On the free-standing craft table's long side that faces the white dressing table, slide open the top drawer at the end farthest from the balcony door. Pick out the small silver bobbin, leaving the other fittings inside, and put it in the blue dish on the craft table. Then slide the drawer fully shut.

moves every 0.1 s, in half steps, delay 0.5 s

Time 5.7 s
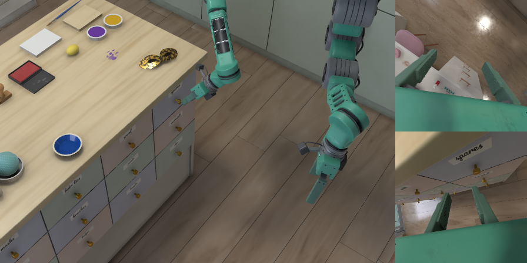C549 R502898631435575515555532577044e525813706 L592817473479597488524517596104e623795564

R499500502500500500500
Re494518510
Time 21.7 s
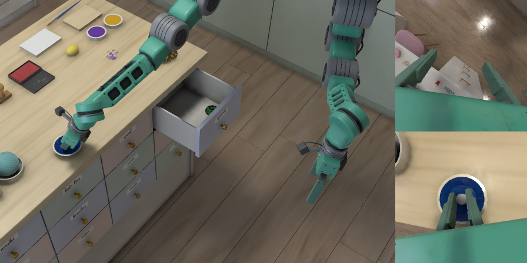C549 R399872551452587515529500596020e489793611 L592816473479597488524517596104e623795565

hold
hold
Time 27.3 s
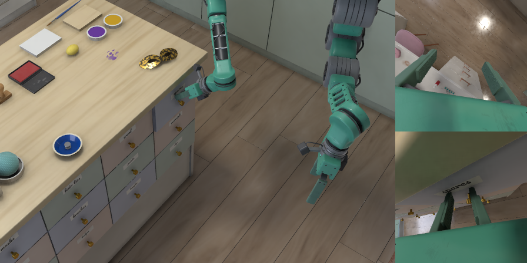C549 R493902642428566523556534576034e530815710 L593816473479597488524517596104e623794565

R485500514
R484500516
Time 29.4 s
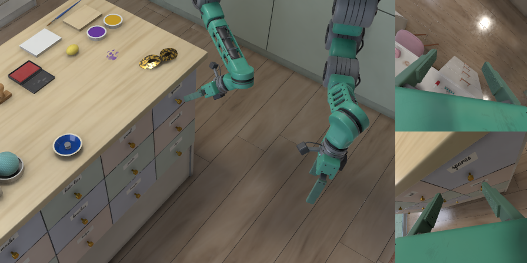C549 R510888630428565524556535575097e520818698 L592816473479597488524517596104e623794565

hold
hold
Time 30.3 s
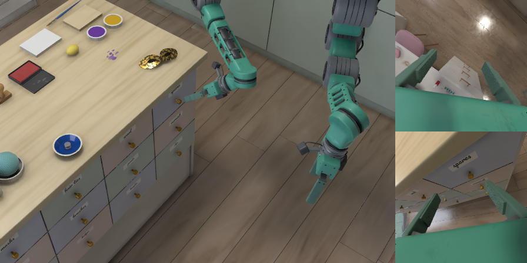C549 R510887629428565524556535575104e520819697 L592816473479597488524517596104e623794565

done
